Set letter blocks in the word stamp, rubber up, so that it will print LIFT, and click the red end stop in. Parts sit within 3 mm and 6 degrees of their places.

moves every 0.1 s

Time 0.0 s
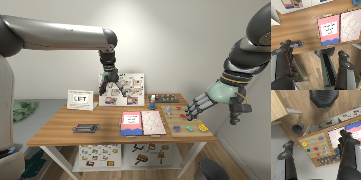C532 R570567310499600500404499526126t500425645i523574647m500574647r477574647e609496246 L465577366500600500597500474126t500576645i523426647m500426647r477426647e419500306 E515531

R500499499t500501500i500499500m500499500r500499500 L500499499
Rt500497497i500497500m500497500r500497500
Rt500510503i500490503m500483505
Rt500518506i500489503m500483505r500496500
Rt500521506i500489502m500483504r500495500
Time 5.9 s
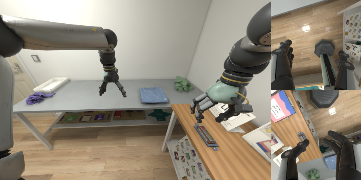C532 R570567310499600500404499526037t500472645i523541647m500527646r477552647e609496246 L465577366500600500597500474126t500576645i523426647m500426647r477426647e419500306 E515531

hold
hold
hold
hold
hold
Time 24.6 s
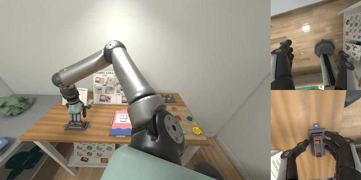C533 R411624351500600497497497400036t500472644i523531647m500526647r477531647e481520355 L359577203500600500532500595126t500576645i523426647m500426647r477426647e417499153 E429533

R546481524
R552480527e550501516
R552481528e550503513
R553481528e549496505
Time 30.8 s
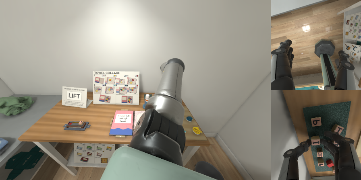C533 R572632437500600500493500400020t500480644i523531647m500518646r477531647e549540362 L359576202500600500532500595126t500576645i523426647m500426647r477426647e415499153 E429533

R491470494
R481465489
R470461484
R462459480
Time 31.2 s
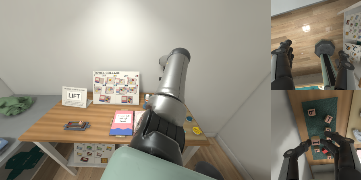C533 R564618433500600500493500400020t500480644i523531647m500518646r477531647e549526357 L359576202500600500532500595126t500576645i523426647m500426647r477426647e415499153 E429533

R457461478
R454463477
R453467477
R451471476
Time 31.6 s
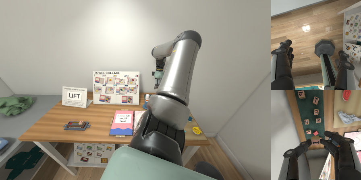C533 R547603425501600501493501400020t500480644i523531647m500518646r477531647e550511348 L359577202500600500532500595126t500576645i523426647m500426647r477426647e416499153 E429533

R450475474499499501500
R448479473
R448483473
R445488472e497495498
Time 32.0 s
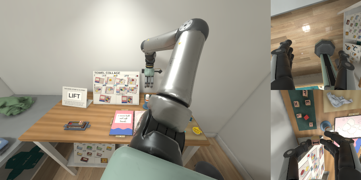C533 R525593414500600500495500400020t500480644i523531647m500518646r477531647e549504343 L359576203500600500532500595126t500576645i523426647m500426647r477426647e416499153 E429533

R445493472
R445498472500499501500
R445502471
R445506471
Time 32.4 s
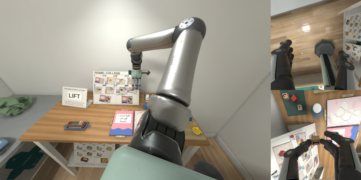C533 R501591402500600501495501400020t500480644i523531647m500518646r477531647e546504344 L359577203500600500532500595126t500576645i523426647m500426647r477426647e416500153 E429533

R446510471499499500500
R446512470
R447514470
R448515472
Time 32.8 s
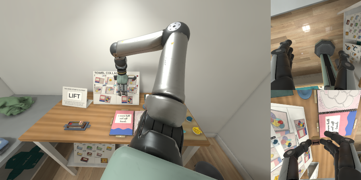C533 R474597388501600500496500400020t500480644i523531647m500518646r477531647e536507351 L359577203500600500532500595126t500576645i523426647m500426647r477426647e416500153 E429533

R448517471500499501500
R449517471
R448517471
R447517471
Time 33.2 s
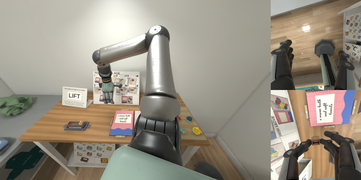C533 R452605376502600500497500400020t500480644i523531647m500518646r477531647e519508356 L359577203500600500532500595126t500576645i523426647m500426647r477426647e416499153 E429533

R447517471
R448516472500499501500
R449515472
R448514471e449513495
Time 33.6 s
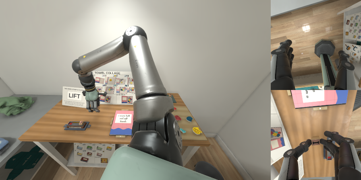C533 R432612365502600500497500400020t500480644i523531647m500518646r477531647e497509354 L359577203500600500532500595126t500576645i523426647m500426647r477426647e416499153 E429533

R447514471e450521497
R451514474e452518491
R456513476500499501500e456516488
R466513481e465518491
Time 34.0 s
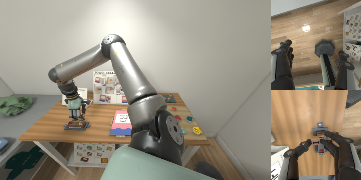C533 R410618354502600500498500400020t500480644i523531647m500518646r477531647e476516350 L359577203500600500532500595126t500576645i523426647m500426647r477426647e417499153 E429533

R475513486e473516493
R487513492
R496511497
R500507500
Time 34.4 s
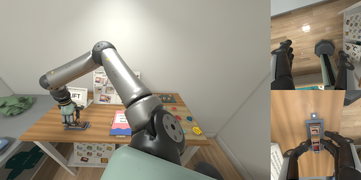C533 R400625348502600500498500400020t500480644i523531647m500518646r477531647e469521349 L359577203500600500532500595126t500576645i523426647m500426647r477426647e417499153 E429533

R501501500
hold
hold
R502502501497500500500
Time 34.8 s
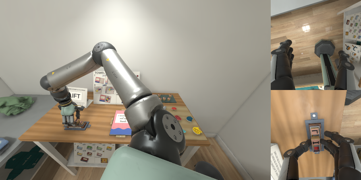C533 R400626348501600500498500400020t500480644i523531647m500518646r477531647e469522349 L359577203500600500532500595126t500576645i523426647m500426647r477426647e417499153 E429533

R503506502494500500500
R503507502495500500500
R502506501
R501503499
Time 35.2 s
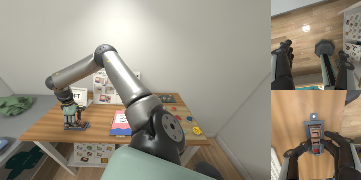C533 R401629349501600493498493400020t500480644i523531647m500518646r477531647e469524350 L359577203500600500532500595126t500576645i523426647m500426647r477426647e417499152 E429533

R502502497
R502502497
R502502499
R502502500
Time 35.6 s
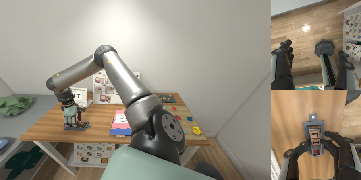C533 R401630349501600494498494400020t500480644i523531647m500518646r477531647e469525351 L359577203500600500532500595126t500576645i523426647m500426647r477426647e417499153 E429533

R503502500
R502501499
hold
hold
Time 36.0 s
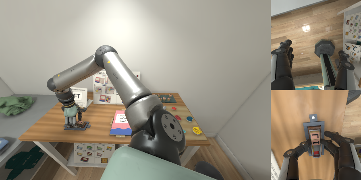C533 R401631349501600493498493400020t500480644i523531647m500518646r477531647e470525351 L359577203500600500532500595126t500576645i523426647m500426647r477426647e417499153 E429533

hold
Rt500493500i500506500m500503499r500507500
hold
Rt500493500i500506500
Rt500492501i500506500m500505501r500507501
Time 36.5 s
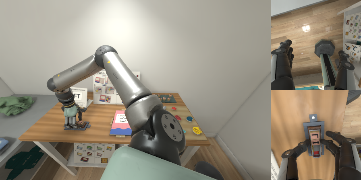C533 R401631349501600494498494400027t500475644i523536647m500520645r477536647e470525351 L359577203500600500532500595126t500576645i523426647m500426647r477426647e417499153 E429533

Rt500491500m500503501r500507500
Rt500491500m500502501r500507500
Rt500492500r500507500
Rr500507500
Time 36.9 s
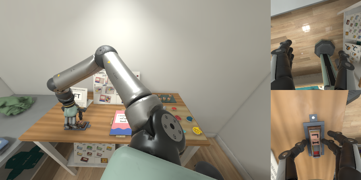C533 R401631349501600494498494400040t500465645i523540647m500523646r477545647e470525351 L359577203500600500532500595126t500576645i523426647m500426647r477426647e417499153 E429533

Rr500507500
Rr500507499
Rr500507499
Rr500507499
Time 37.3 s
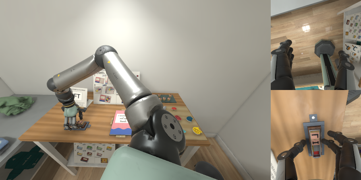C533 R401631349501600494498494400042t500463645i523540647m500523646r477553646e470525351 L359577203500600500532500595126t500576645i523426647m500426647r477426647e417499153 E429533

R501498500r500507499
R501492500r500507499
R504485500500501500500r500507499
R514481504500502500500r500507498
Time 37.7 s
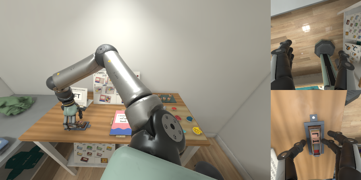C533 R401629349501600494498494400043t500462645i523540647m500523646r477560646e471523351 L359577203500600500532500595126t500576645i523426647m500426647r477426647e417499153 E429533

R526481510500504500500r500507498
R540482518500508500500r500507498
R550483523500511500500r500507498
R557482526500514500500r500507498
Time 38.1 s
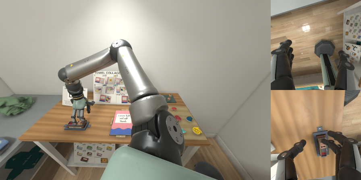C533 R417620356500600494487494401043t500462645i523541647m500523646r477569643e488520358 L359577203500600500532500595126t500576645i523426647m500426647r477426647e417499153 E429533

R558481526501516500500r500507498
R558481526501518499500r500507497e556503511
R556481524501518499500r500507497e553506507
R550481522501518499500
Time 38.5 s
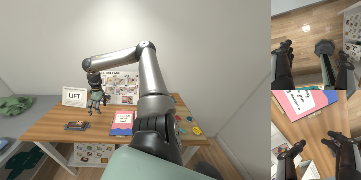C533 R441612368498600495462494408043t500462645i523541647m500523646r477577640e515523364 L359577203500600500532500595126t500576645i523426647m500426647r477426647e416499153 E429533

R544483520501517499500
R543483520501516498500r500502500e535507498
R542484518500516498500e531493491
R541483518501516499500r500502500e529483486
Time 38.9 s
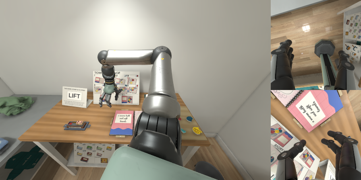C533 R460606376497600495441494419043t500462645i523541647m500523646r477581639e533527363 L359576203500600500532500595126t500576645i523426647m500426647r477426647e416499153 E429533

R544481520501517499500r500502499e529472479
R552479523501521499500r500503499e528461469
R556479525501523499500e524456463
R558479525501524499500e519461464
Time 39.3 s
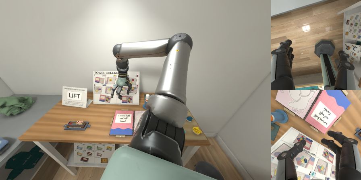C533 R480598386497600497420495440043t500462645i523541647m500523646r477583639e546512351 L359576203500600500532500595126t500576645i523426647m500426647r477426647e416499153 E429533

R558481526501524499500r500502499e517476472
R557484526501523499500
R559488526501524498500
R560492526501524498500r500501500
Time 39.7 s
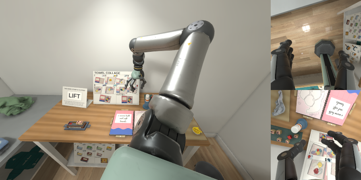C533 R502591397497600498405497468043t500462645i523541647m500523646r477585638e554506341 L359577203500600500532500595126t500576645i523426647m500426647r477426647e416499153 E429533

R560498525501524499500r500501500e506497493
R559504524501524499500r500501500e502497496
R558511524501523498500r500501500
R556519523501522498500r500502500
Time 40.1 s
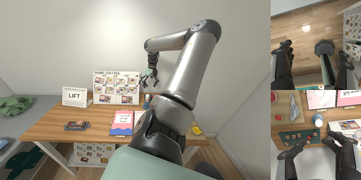C533 R530593410498600500400498508043t500462645i523541647m500523646r477586638e556506340 L359577203500600500532500595126t500576645i523426647m500426647r477426647e416500153 E429533

R554527521501521499500
R550533519500519499500r500502499
R545539517500516499500r500503498
R540542514501513499500
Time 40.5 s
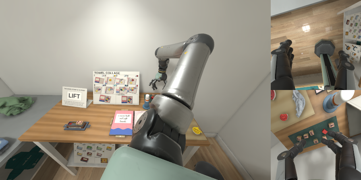C533 R550605418499600499406499534043t500462645i523541647m500523646r477588637e559516346 L359576203500600500532500595126t500576645i523426647m500426647r477426647e415500153 E429533

R533542511501510499500r500502499
R525537508501507499500
R516530504501505499500r500501500
R508521502r500501500
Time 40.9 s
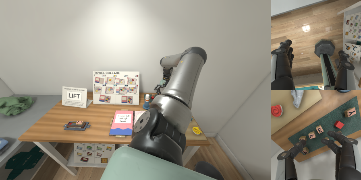C533 R564624423500600500412500548043t500462645i523541647m500523646r477591636e561527350 L359576202500600500532500595126t500576645i523426647m500426647r477426647e415500153 E429533

R503512500
R501504499r500502499
Rr500502499
Rr500502499
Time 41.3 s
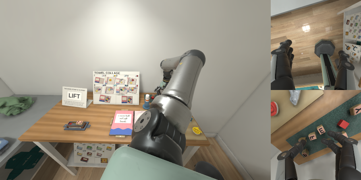C533 R565627424500600500412500548043t500462645i523541647m500523646r477594635e562529351 L359577202500600500532500595126t500576645i523426647m500426647r477426647e415500153 E429533

Rr500502499
Rr500502499
Rr500502499
Rr500502499
Rr500502498
Rr500502498
hold
Rr500501500
Rr500500501
hold
Rr500502499
Rr500503497
Rr500504497
Rr500503497
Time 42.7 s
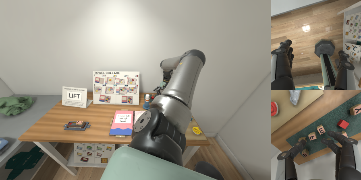C533 R564627424500600500412500548043t500462645i523541647m500523646r477602630e562529351 L359577202500600500532500595126t500576645i523426647m500426647r477426647e415500153 E429533

Rr500502499
Rr500501499
R501501498r500501499
R501506498r500502498
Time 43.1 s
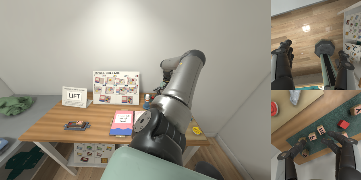C533 R565628424500600500412500548043t500462645i523541647m500523646r477602630e562529351 L359577202500600500532500595126t500576645i523426647m500426647r477426647e415500153 E429533

R500510498r500502498
R500511499r500502498
R500510499r500502498
R501508498
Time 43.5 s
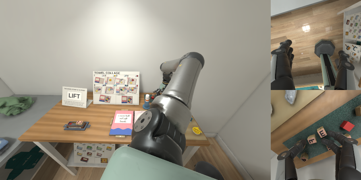C533 R565633423500600500412500548043t500462645i523541647m500523646r477602630e562532352 L359577202500600500532500595126t500576645i523426647m500426647r477426647e415500153 E429533

R501506498r500502498
R501504499r500502498
R501503499r500502498
hold
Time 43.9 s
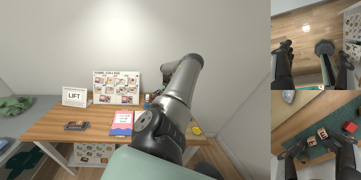C533 R565635423500600500412500548043t500462645i523541647m500523646r477602630e562533352 L359577202500600500532500595126t500576645i523426647m500426647r477426647e415500153 E429533

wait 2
Rt500505500m500497501
Rm500493498
hold
Rm500493498
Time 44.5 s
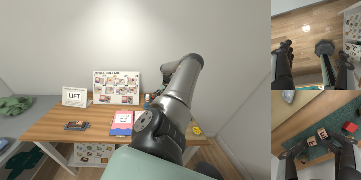C533 R565635423500600500412500548036t500465645i523541647m500519646r477602630e562533352 L359577202500600500532500595126t500576645i523426647m500426647r477426647e415500153 E429533

Rm500494498
Rm500494498
Rm500494498
Rm500494497
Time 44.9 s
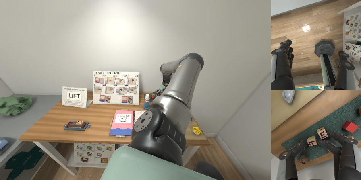C533 R565635423500600500412500548026t500467645i523541647m500511643r477602630e562533352 L359577202500600500532500595126t500576645i523426647m500426647r477426647e415500153 E429533

Rm500494497
Rm500494497
Rm500494497
Rt500501500m500494497
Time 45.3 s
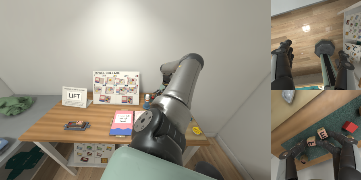C533 R565635423500600500412500548022t500467645i523541647m500506641r477602630e562533352 L359577202500600500532500595126t500576645i523426647m500426647r477426647e415500153 E429533

R500497499t500502500m500494497
R500490499t500503500m500494497
R500481498500499500500t500505500m500494497
R500466494500498500500t500506500
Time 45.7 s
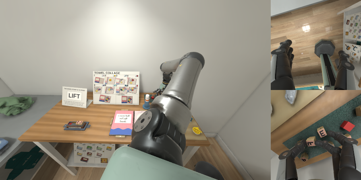C533 R564631423500600500412500547020t500466645i523541647m500504639r477602630e562531351 L359577202500600500532500595126t500576645i523426647m500426647r477426647e415500153 E429533

R499454487500497500500t500508499
R494449477500494500500
R488450466500490500500
R480458458499487501500
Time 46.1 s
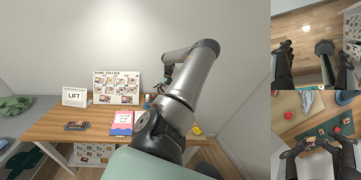C533 R562611414501600501408500539020t500467646i523541647m500504639r477602630e566517340 L359577202500600500532500595126t500576645i523426647m500426647r477426647e415500153 E429533

R473467454499485501500
R466477454499483500500
R459486454499482500500
R452495457499481501500e511498483
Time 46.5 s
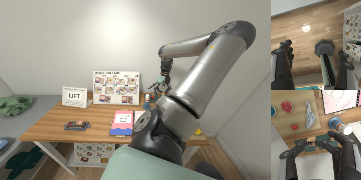C533 R547600395501600501401501515020t500467645i523541647m500504639r477602630e570507326 L359577203500600500532500595126t500576645i523426647m500426647r477426647e415500153 E429533

R448502462499480501500e510507494
R446508469499480501500e502508507
R444512475499481501500
R440516482499481501500
